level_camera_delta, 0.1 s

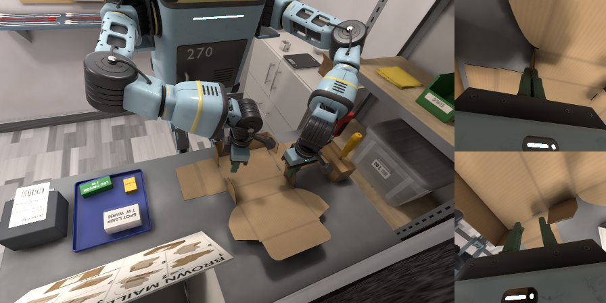R 89 579 438, -2 100 4, 5 4 -100, 34. L 299 622 446, 0 100 0, -93 0 -36, 2. Base. Camera 673, 9 76 64, 99 -12 0

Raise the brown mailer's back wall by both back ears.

R499489489504534504500 L497499508484500494498 B500500500
